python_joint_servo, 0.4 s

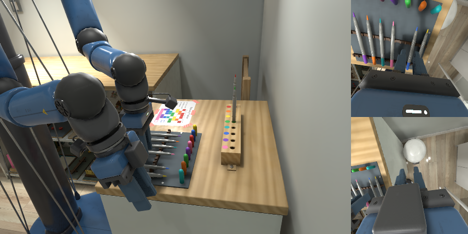R joints 21 5 103 7 -89 -20, 510 -352 913, 34 0 -94, 0 -100 0, 24. L joints -47 26 69 -1 -95 -133, 436 -152 876, 2 2 -100, 1 -100 -2, 22. Torso joints 757. Base. Camera 676 -674 1273, -24 85 -48, 97 22 -9
right.servo_j([0.369, 0.082, 1.795, 0.126, -1.555, -0.350])
right.gripper.move(0.024)
left.servo_j([-0.812, 0.453, 1.198, -0.024, -1.653, -2.320])
left.gripper.move(0.022)
torso.move(0.757)
base.move(0.000, 0.000, 0.000)

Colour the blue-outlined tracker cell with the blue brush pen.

right.servo_j([0.369, 0.081, 1.796, 0.126, -1.555, -0.350])
left.servo_j([-0.791, 0.511, 1.056, 0.080, -1.641, -2.348])
